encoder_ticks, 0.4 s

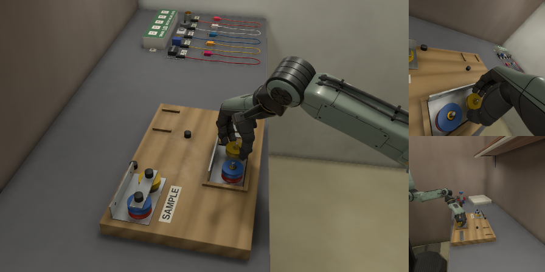R joints 27 0 101 -20 -70 34, 493 -270 73, -1 0 -100, 51 -86 -1, 43, tips 19 24 149, 31 85 150, 8 87 151, -14 51 67. Torso joints 791. Base. Camera 543 410 633, 3 -78 -62, -100 -6 3
2361,2045,3194,1822,1257,2430,43,19,24,149,31,85,150,8,87,151,-14,51,67,791,0,0,2048

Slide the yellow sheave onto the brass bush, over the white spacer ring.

2361,2046,3209,1824,1242,2425,57,19,17,149,31,94,150,8,95,151,-14,50,72,791,0,0,2048
